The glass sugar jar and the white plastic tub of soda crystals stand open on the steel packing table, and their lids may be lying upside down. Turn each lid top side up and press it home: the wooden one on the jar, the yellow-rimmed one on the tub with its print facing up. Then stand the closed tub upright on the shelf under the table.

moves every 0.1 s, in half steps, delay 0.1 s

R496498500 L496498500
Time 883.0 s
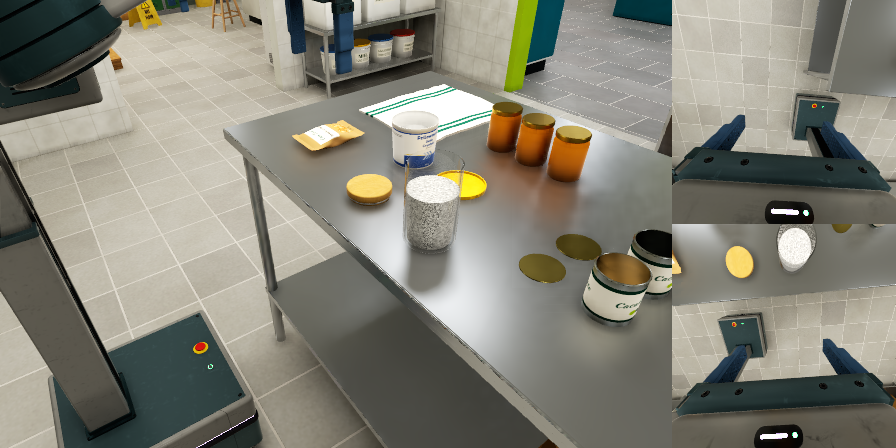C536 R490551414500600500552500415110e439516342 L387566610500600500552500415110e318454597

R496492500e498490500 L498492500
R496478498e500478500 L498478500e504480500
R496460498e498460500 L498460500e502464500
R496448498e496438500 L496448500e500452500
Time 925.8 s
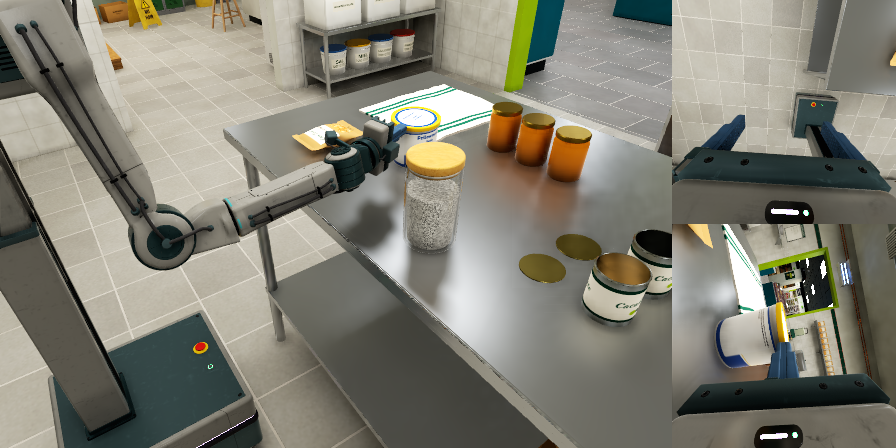C536 R531614496562500578510401492000e418617408 L387557610500600500552500415110e318444597

hold
hold
R494488497489500505500
R491478493479500510500
R487470488470502513500
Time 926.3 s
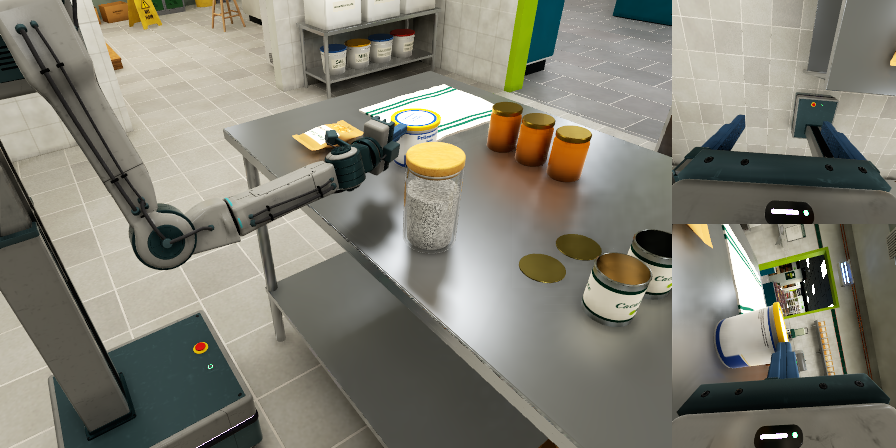C536 R531614496562503579511401495000e419617407 L387557610500600500552500415110e318444597

R491466491462502518500
R500462498449504524500
R511462507436504531500
R521468513428506534500
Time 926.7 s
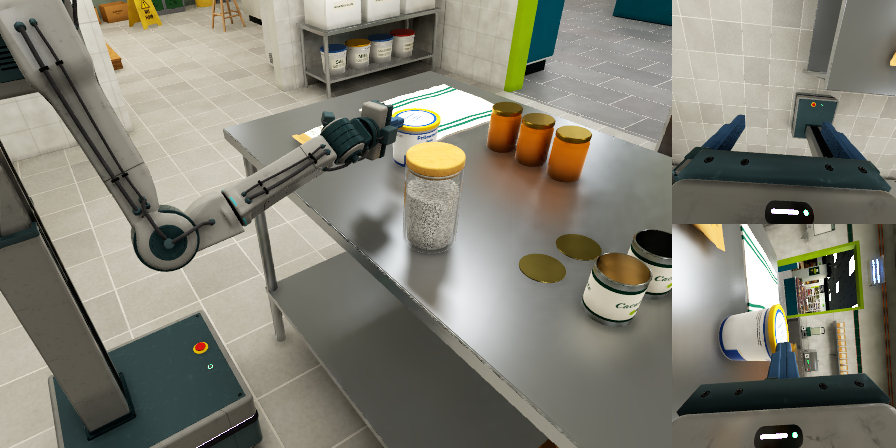C536 R530608496560527575521404517000e425614407 L387556610500600500552500415110e318444597

R526478519425504535500
R527488525425502537500
R527496529427498542500
R526500533426496544500
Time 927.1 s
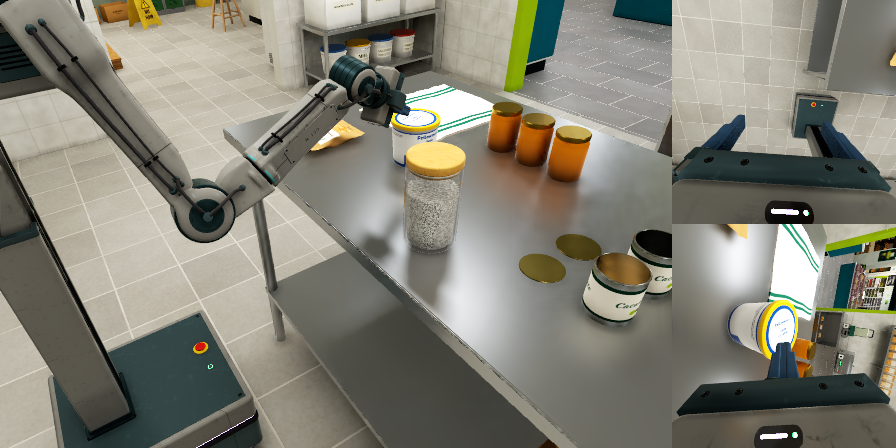C536 R534605499552565555539425553000e440609428 L387557610500600500552500415110e318444597

R526502535428492544500
R526502537428492544500
R520500533439492539500
R510496521459494525500
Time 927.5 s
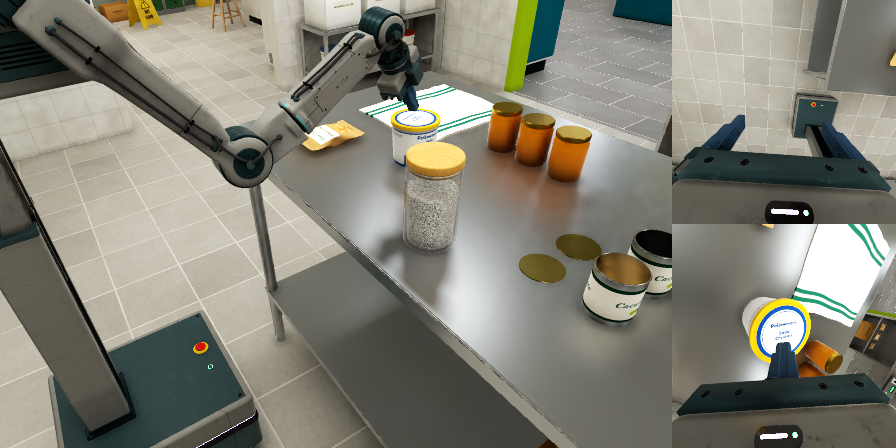C536 R539606505531592524551462578000e453595454 L387557610500600500552500415110e317444597

hold
hold
hold
hold
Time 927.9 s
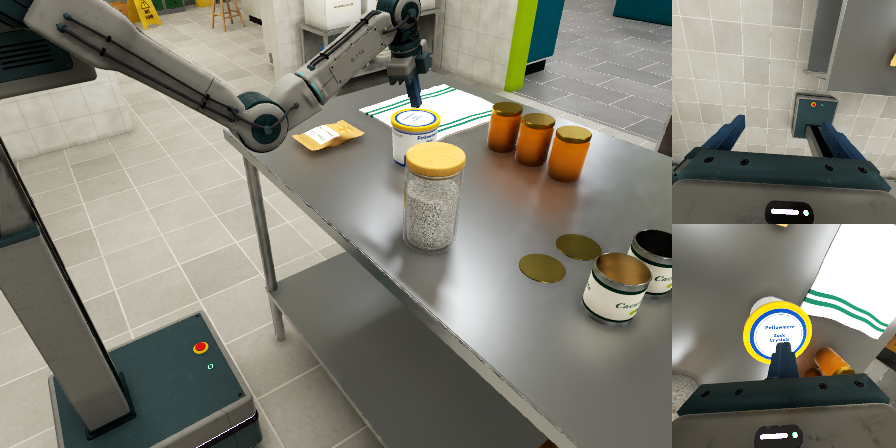C536 R540606507523597512551477583000e455591460 L387557610500600500552500415110e317444597

R498520500
R498540504
R498550504
R498542502
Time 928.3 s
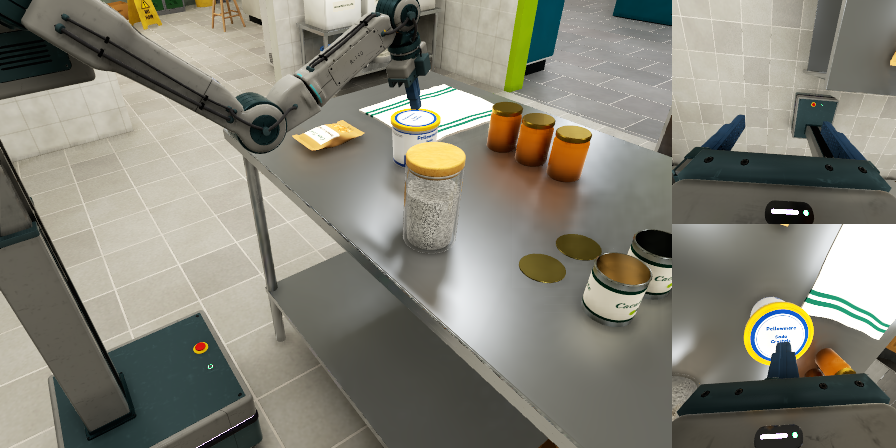C536 R540610508523597512551477583000e454592459 L387557610500600500552500415110e317444597

R498534498
R496530496
R496530496500500502500
R498530496
